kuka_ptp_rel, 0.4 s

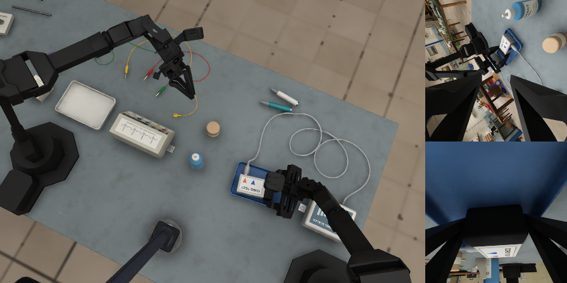R joints 33 1 140 55 38 -111, 256 -221 23, -9 55 -83, -99 -17 0, 65. L joints 31 18 81 60 80 -29, 365 79 247, -37 -78 -51, 57 24 -78, 34. Camera 45 -130 1106, 25 12 -96, 43 -90 0

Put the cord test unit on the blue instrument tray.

R: PTP_REL {A1 0.00, A2 -1.97, A3 -0.22, A4 -2.62, A5 1.33, A6 3.58}
R: GRIP(66.0)
